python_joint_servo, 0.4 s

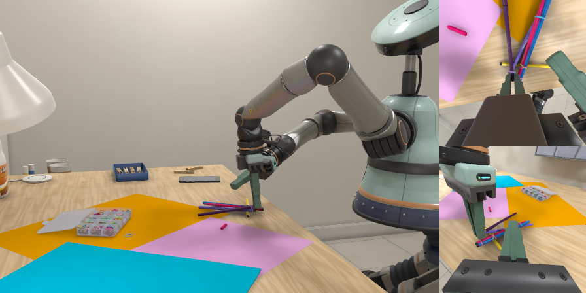R joints 85 -9 -99 79 -137 18 49, 420 321 68, 24 90 -36, 96 -26 -2, 0. L joints -18 131 4 116 128 -62 59, 343 346 34, -9 -7 -99, 60 -80 0, 6. Torso joints 132. Camera -229 1531 417, 49 -85 -17, -87 -50 0
right.servo_j([1.492, -0.159, -1.721, 1.371, -2.395, 0.309, 0.851])
right.gripper.move(0.000)
left.servo_j([-0.320, 2.294, 0.063, 2.021, 2.237, -1.088, 1.030])
left.gripper.move(0.006)
torso.move(0.132)

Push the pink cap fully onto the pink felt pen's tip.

right.servo_j([1.490, -0.059, -1.691, 1.501, -2.414, 0.351, 0.850])
left.servo_j([-0.301, 2.295, 0.046, 2.041, 2.238, -1.077, 1.065])
left.gripper.move(0.000)
